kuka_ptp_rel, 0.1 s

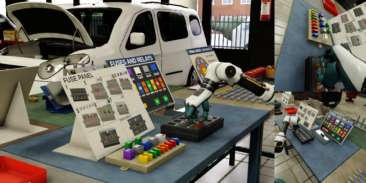R joints 28 12 90 21 -81 -15, 571 -276 60, 0 -1 -100, 96 28 -1, 6, tips 17 31 106, 19 63 108, 7 43 73, -10 40 64, -21 39 57. Torso joints 398. Base. Camera 1089 1041 457, -21 -96 -19, -98 21 1

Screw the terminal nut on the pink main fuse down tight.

PTP_REL {A1 3.33, A2 1.32, A3 -5.03, A4 6.75, A5 -3.49, A6 -11.75}
GRIP(6.4)
